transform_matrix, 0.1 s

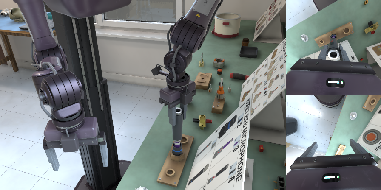R 392 -320 1010, 0 0 -100, 64 77 0, 110. L 404 28 961, 0 0 -100, 6 100 0, 37. Base. Camera 867 -514 1491, -64 56 -52, 68 73 -6
right matrix: -0.765 0.644 -0.001 0.392 0.644 0.765 0.005 -0.320 0.004 0.003 -1.000 1.010; gripper: 0.110
left matrix: -0.998 0.064 0.000 0.404 0.064 0.998 0.002 0.028 0.000 0.002 -1.000 0.961; gripper: 0.037
base: 0.000 0.000 0.000

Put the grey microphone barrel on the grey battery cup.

right matrix: -0.765 0.644 -0.001 0.392 0.644 0.765 0.006 -0.320 0.004 0.004 -1.000 1.010
left matrix: -0.998 0.064 0.000 0.405 0.064 0.998 0.002 0.029 0.000 0.002 -1.000 0.957; gripper: 0.027
